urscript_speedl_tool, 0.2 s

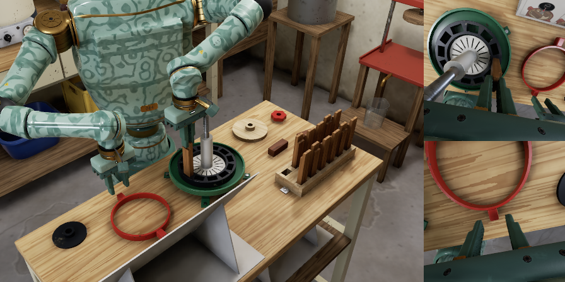R -268 863 903, 0 100 0, -73 0 -68, 38. L -71 746 957, 0 100 -1, -73 0 -68, 9. Base. Camera 921, 0 61 79, 100 1 0

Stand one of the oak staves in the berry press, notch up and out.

speedl(in_tool([0.000, 0.000, 0.000, 0.00, 0.00, 0.00]), a=5) # right
rq_move(168) # right
speedl(in_tool([-0.002, -0.003, 0.000, 0.01, -0.01, 0.00]), a=5) # left
rq_move(195) # left
set_base([0.000, 0.000, 0.00])
